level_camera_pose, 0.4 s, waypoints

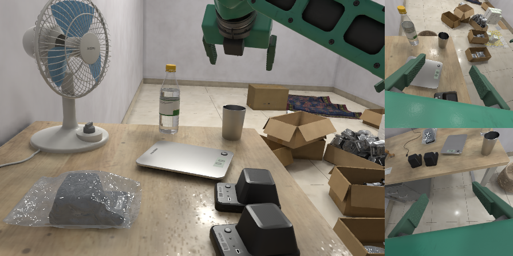R 507 131 762, -77 62 -16, -19 1 98, 104. L 103 68 659, 22 57 79, 96 2 -29, 104. Base. Camera 1085, 2 32 95, 100 -6 0
R627533441423562484481501598104 L526517415522557579596502471104 B500500500

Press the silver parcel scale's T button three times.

R627533440423562484481502598104 L526517414523557579596502471104 B504500493
